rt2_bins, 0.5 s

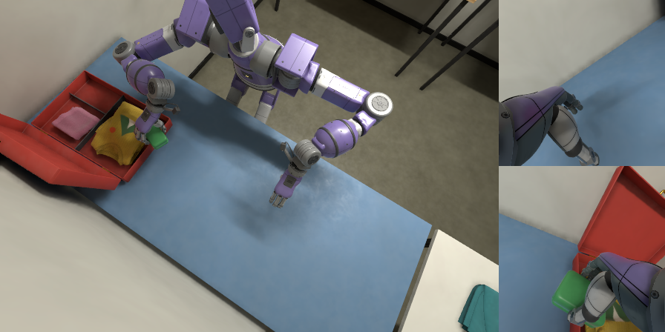R 471 -185 938, 2 7 -100, 92 -40 -1, 60, tips 16 8 125, 21 84 125, 4 84 126, -12 84 122. L 430 351 928, -1 0 -100, -100 1 1, 84, tips 15 3 124, 21 -97 126, 4 -96 125, -13 -97 122. Base. Camera 725 295 1899, -32 -9 -94, -47 88 8

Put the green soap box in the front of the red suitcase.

0 116 56 130 127 129 74 134 128 128 128 128 128 128 128 128 128 128 128 128 128 128 128 128 128 128 32 128 128 128 128 128 128 128 128 128 128 128 128 128 128 128
